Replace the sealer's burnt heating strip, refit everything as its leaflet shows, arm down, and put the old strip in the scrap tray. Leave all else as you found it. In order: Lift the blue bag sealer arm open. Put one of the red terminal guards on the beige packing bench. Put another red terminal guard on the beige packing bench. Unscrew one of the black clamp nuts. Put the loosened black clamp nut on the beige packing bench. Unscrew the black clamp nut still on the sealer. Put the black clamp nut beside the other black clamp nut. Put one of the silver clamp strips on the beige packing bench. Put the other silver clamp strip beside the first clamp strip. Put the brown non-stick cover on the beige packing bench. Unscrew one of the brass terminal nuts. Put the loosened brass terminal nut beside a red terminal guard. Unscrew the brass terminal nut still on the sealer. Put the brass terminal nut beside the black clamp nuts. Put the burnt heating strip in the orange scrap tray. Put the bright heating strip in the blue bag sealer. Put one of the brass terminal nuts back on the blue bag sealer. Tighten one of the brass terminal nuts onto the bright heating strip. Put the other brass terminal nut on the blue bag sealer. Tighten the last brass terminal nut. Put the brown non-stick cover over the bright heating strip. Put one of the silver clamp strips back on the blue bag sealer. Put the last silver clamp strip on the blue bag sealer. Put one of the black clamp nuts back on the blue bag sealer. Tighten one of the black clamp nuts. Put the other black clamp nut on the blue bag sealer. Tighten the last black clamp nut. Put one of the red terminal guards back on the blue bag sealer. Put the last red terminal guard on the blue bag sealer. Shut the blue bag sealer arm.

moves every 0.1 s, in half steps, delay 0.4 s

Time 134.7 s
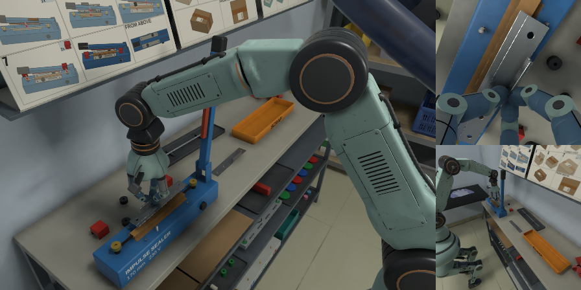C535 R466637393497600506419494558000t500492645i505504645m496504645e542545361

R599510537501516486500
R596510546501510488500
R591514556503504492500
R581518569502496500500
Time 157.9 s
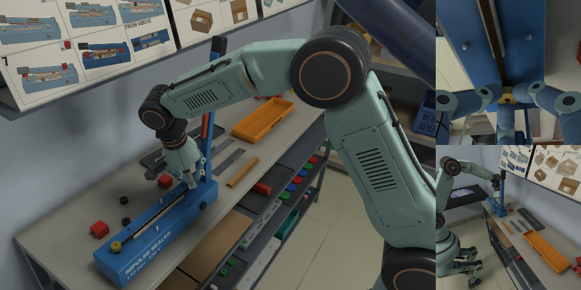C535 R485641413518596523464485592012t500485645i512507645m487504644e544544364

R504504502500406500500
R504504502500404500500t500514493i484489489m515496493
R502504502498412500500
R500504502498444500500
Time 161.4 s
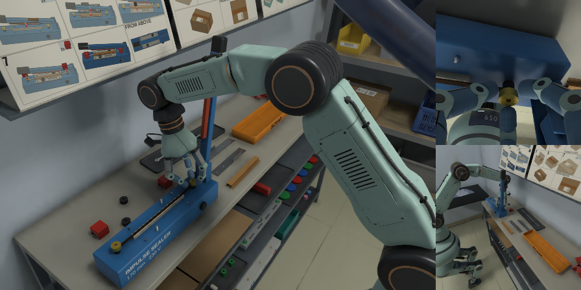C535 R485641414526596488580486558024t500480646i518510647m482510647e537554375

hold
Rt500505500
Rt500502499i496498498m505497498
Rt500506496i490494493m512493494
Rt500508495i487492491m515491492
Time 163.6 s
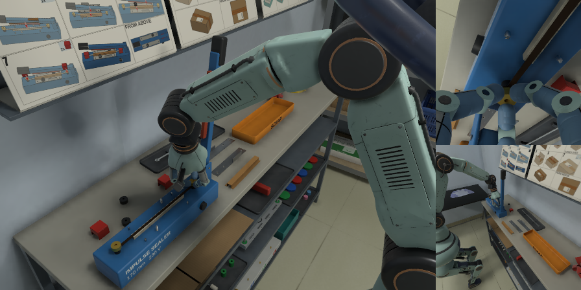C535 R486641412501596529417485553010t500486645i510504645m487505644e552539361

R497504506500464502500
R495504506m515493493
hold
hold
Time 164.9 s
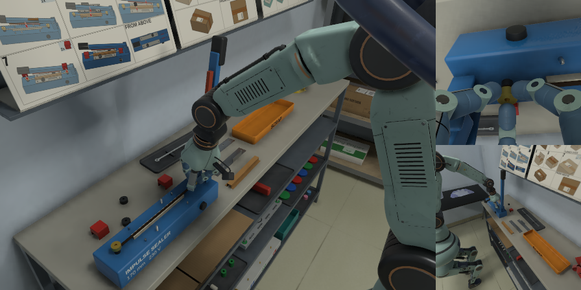C535 R487641413478595521406485469015t500483646i514505645m487506644e561535359

R501488492498560500500
R497488490500586498500
R492492495502594498500t500499501i502502501m499501501
R492498499502596500500t500498501i503503501m498502501
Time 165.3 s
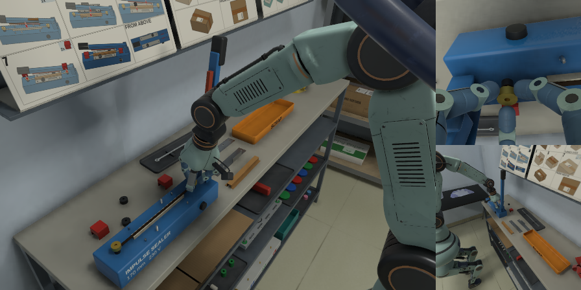C535 R486641413478595521406485470019t500481645i516506645m484508644e560535359

R492500501500594500500t500497502i503503502m497502502
R492500501500594500500t500498501m497502501
R492502503500594500500i502502501m498502501
R492502503500596500500t500499500
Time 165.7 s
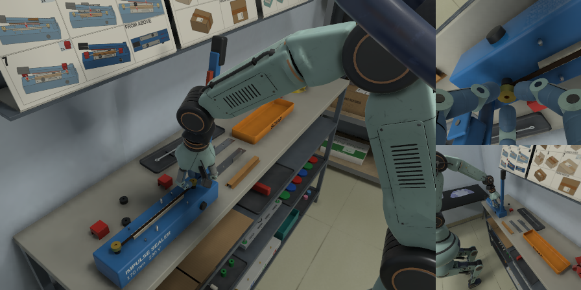C535 R486639412492596528404485524018t500482645i515507644m485508644e557536359

R493500505500596500500
R493500507500594500500
R495500508500592500500
R497500508500594500500
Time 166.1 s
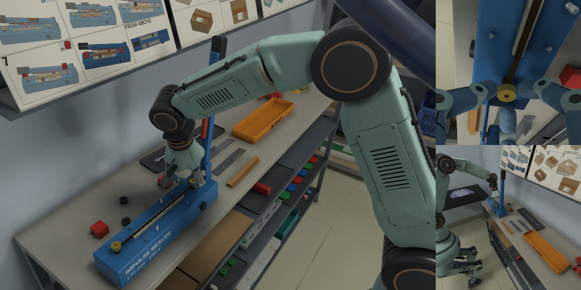C535 R485639412512596526444485581025t500479647i518510646m482510646e548541362

R499502508500594500500
R503506508500596500500
R507512507500594500500
R508514505500572500500
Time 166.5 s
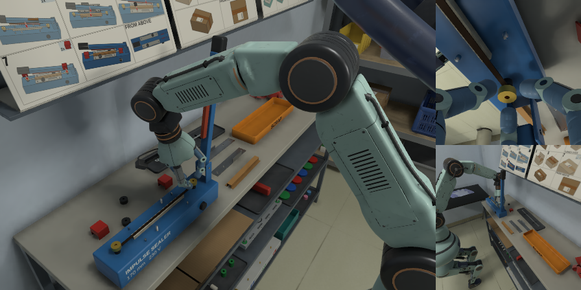C535 R484639413526596511511486598027t500478646i519511646m482511646e539549368

R504508502500534500500
hold
R500500500500500500500
R500500500
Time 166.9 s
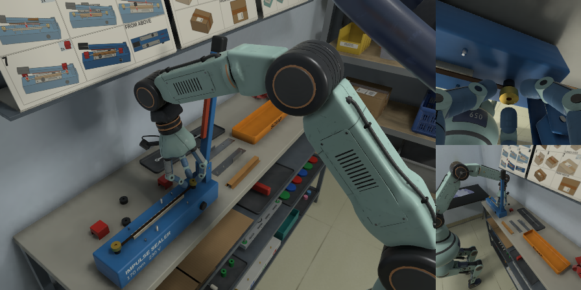C535 R485640414527596491573486567027t500478646i519511646m482511646e537553374

Rt500505500i496498500m503498500
hold
Rt500505500i496498500m503498500
Rt500504500i496498500m499500500
Rt500503499i496497498m505497498
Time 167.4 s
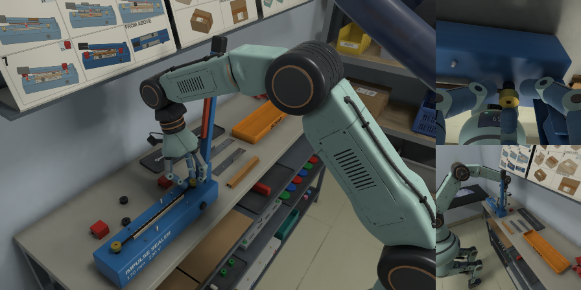C535 R485641414525596487583486555027t500478646i519511646m482511646e537554376

Rt500507496i490494494m512493494
hold
Rt500508496i490495494m513492493
R498500500500478500500t500508496i490495494m513493493
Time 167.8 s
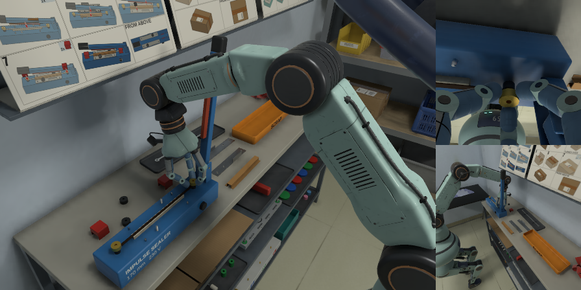C535 R485641414525596487582486555019t500484647i514508647m483510647e537554376

R498500498500440500500
R498500496500416500500t500509496i489494494m514493493
R499500494500406500500t500510495i488493493m517492491
R501500494500404500500t500512494i486492492m518491490
R502500496502404500500t500510495i488493493m517492491
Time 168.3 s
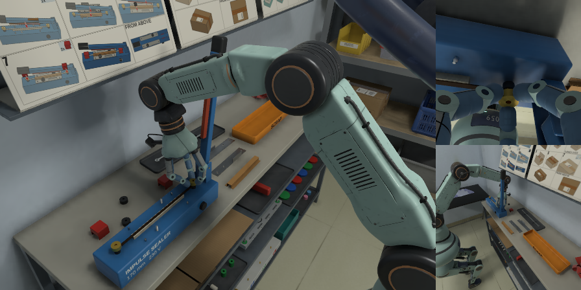C535 R485641414527596490575486565015t500486645i512507645m484508646e537554375

R502500496500406500500t500512494i486493492m517491491
R502502496500406500500t500512493m512493494
R504502498500406502500t500513493i485495491m512492493
R504502498498406502500
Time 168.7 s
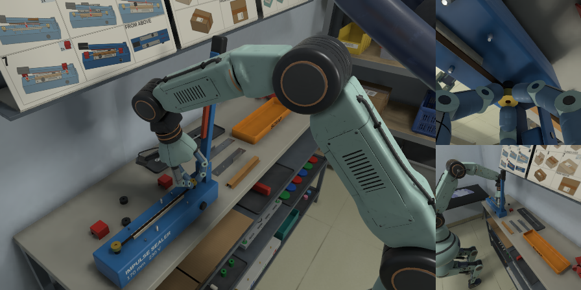C535 R485641413527596510515485598013t500486645i512506644m486508645e538550370

R506502501498406500500
R506504503500404500500
R506504503500404500500
R506504505498406500500
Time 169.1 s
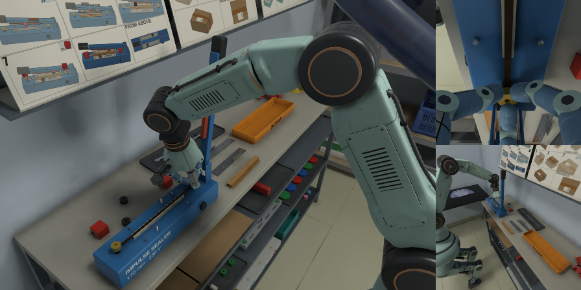C535 R485641413513596526448485584011t500486645i511504644m488507644e545543364

R503504506498406500500
R503504506498406502500
R501504506498428502500i486496492m511491494
R497504506500466500500
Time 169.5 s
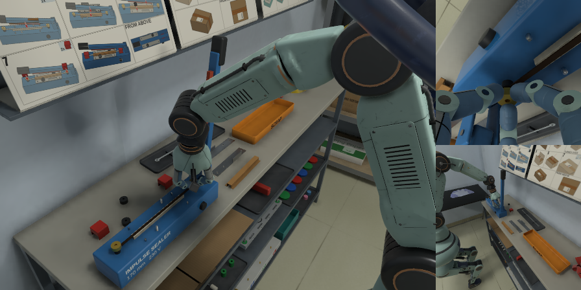C535 R486641412494595529405485528011t500486645i511504644m488507644e555537360

hold
hold
Rt500510495i489497495m507493496
Rt500504498i496499498m503497498
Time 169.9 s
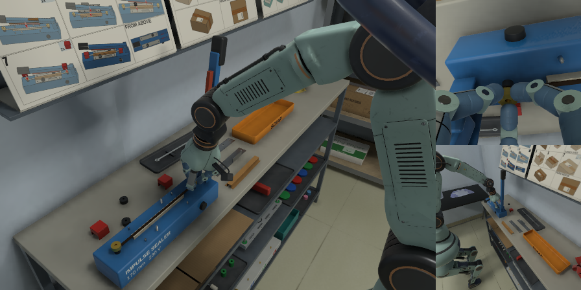C535 R487641413478595521406485471011t500486645i512504644m489507644e561535359

Rt500499500i501501500m499500500
Rt500497500i502502500m497502500
Rt500497500i502502500m496502501
hold
Ri501501500m497502501
R500500500
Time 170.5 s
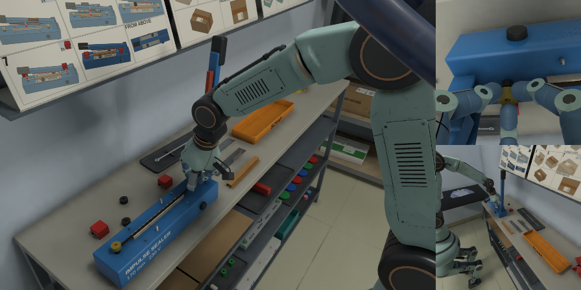C535 R487641413478595521406485469013t500484646i514504644m489507643e561535359

R500498498498508500500m500501500
R501492494498540500500m501499500
R499486492500574500500
R495490493502590500500t500498500i502502501m499500501
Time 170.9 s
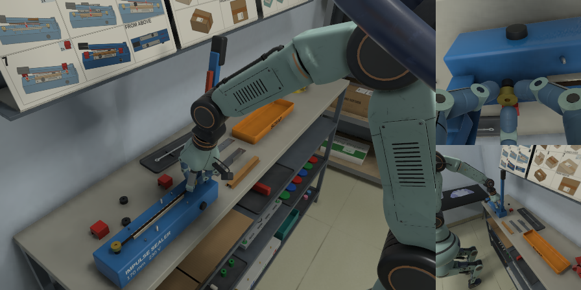C535 R486641413478595521406485470019t500481646i516506645m485509644e560535359

R492496497500596500500t500497501i503504502m497502502
R492500499500596500500m496502502
R492500501500596500500i502503501
R492500503500596500500
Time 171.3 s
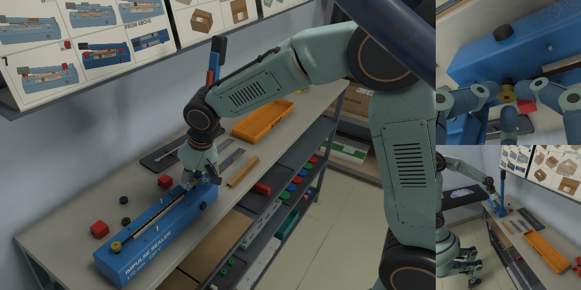C535 R486639412487596527401485507019t500481646i516506644m485509644e560535359

R492500503500596500500t500499500
R491502505500594500500m498501500
R493502505500594500500
R495502506500594500500
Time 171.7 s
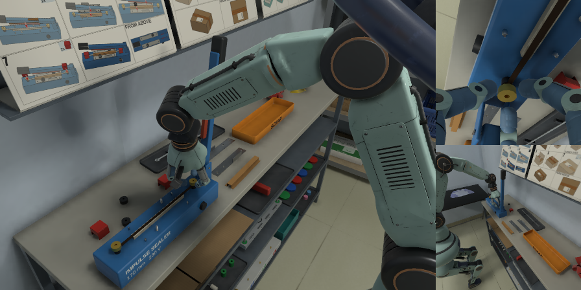C535 R485639412507596528430485570026t500479646i519510646m483510646e552539361

R497500508500594500500
R499500510500594500500
R499502508500594500500
R503510506500594500500
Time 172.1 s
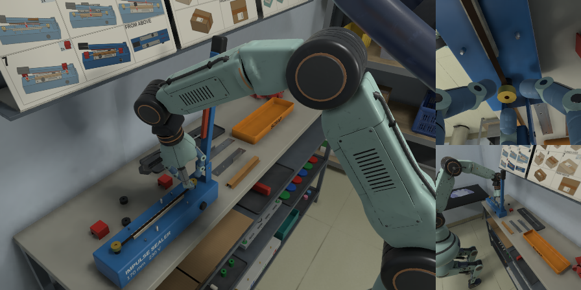C535 R484639412524596516494485599028t500478646i519511646m481511646e542546366

R508514505500586500500
R508510503498554500500
hold
R500500500500502500500
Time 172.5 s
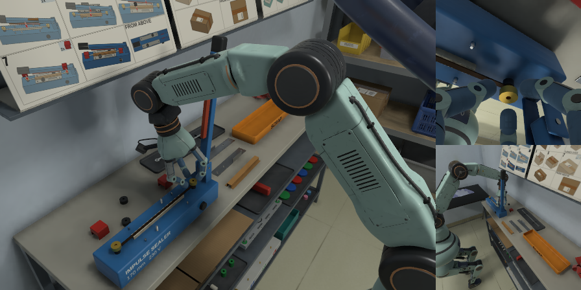C535 R484639414528596496560486579028t500478646i519511646m480511646e537552372

hold
Rt500505500i496498500m503498500
R500500500500500500500
hold
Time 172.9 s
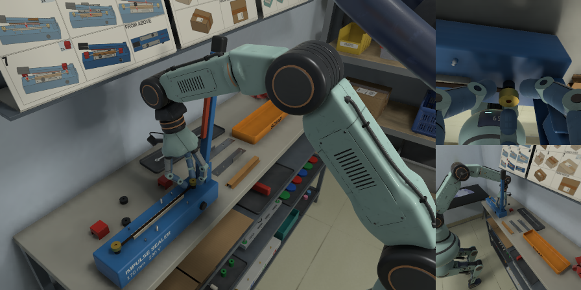C535 R485641414525596487582486555028t500478646i519511646m480511646e537554376

Rt500504500i496498500m503498500
Rt500503500m503498500
Rt500501499i498499499m501499499
Rt500505497i493496496m507496496
